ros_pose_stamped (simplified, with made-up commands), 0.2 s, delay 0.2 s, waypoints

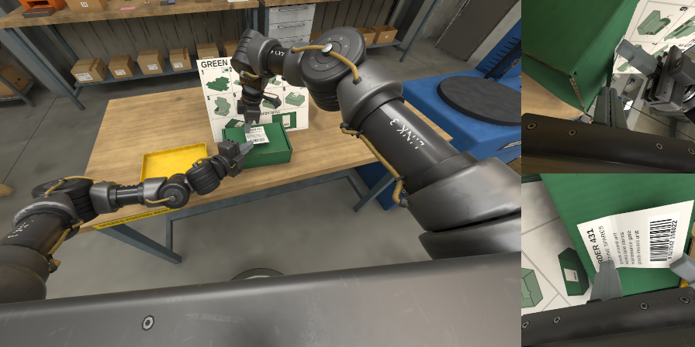R 658 -3 91, -1 18 -98, -100 -9 -1, 0. L 565 -6 101, 74 -64 -20, 29 3 96, 0. Base. Head -5 55. Camera 120 -6 562, 57 -5 -82, -9 -100 0
right_pose: {position: {x: 0.6580, y: -0.0027, z: 0.0908}, orientation: {x: -0.736, y: 0.671, z: 0.062, w: 0.064}}
right_gripper: {position: 0.0000}
left_pose: {position: {x: 0.5651, y: -0.0063, z: 0.1015}, orientation: {x: 0.668, y: 0.395, z: 0.203, w: 0.597}}
left_gripper: {position: 0.0000}
base: {forward: 0.0000, left: 0.0000, turn_left: 0.000}
head: {pan: -0.089, tilt: 0.961}

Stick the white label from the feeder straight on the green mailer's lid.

right_pose: {position: {x: 0.6573, y: -0.0024, z: 0.0827}, orientation: {x: -0.737, y: 0.670, z: 0.064, w: 0.057}}
left_pose: {position: {x: 0.5663, y: -0.0064, z: 0.1014}, orientation: {x: 0.668, y: 0.396, z: 0.202, w: 0.597}}
left_gripper: {position: 0.0120}
base: {forward: -0.0002, left: 0.0000, turn_left: 0.000}
head: {pan: -0.088, tilt: 0.960}
